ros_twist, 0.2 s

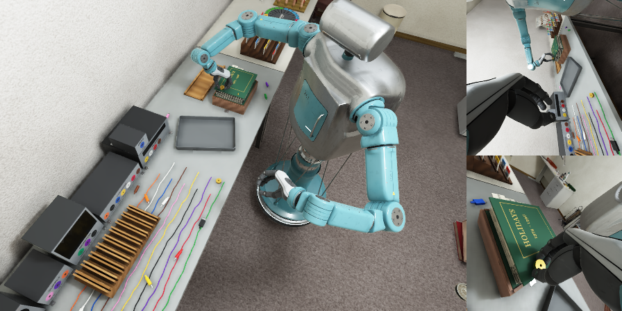R 396 -385 130, 0 0 -100, -98 18 0, 17, tips 16 30 124, 24 62 125, 6 62 125. L 468 293 301, 60 -33 -73, 25 94 -21, 15, tips 15 -32 125, 24 -62 125, 6 -62 126. Base. Camera 730 643 1110, -22 -51 -83, -95 31 5

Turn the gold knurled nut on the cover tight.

right_twist: {linear: {x: -0.001, y: 0.003, z: 0.001}, angular: {x: 0.00, y: 0.00, z: -0.13}}
right_gripper: {position: 0.002}
right_thumb: {thumb_x: 0.000, thumb_y: 0.000, thumb_z: 0.000}
right_index: {index_x: 0.000, index_y: -0.005, index_z: 0.000}
right_middle: {middle_x: 0.000, middle_y: -0.006, middle_z: -0.005}
left_twist: {linear: {x: 0.000, y: 0.000, z: 0.000}, angular: {x: 0.00, y: 0.00, z: 0.00}}
left_gripper: {position: 0.015}
left_thumb: {thumb_x: 0.000, thumb_y: 0.000, thumb_z: 0.000}
left_index: {index_x: 0.000, index_y: 0.000, index_z: 0.000}
left_middle: {middle_x: 0.000, middle_y: 0.000, middle_z: 0.000}
cmd_vel: {linear: {x: 0.000, y: 0.000}, angular: {z: 0.00}}
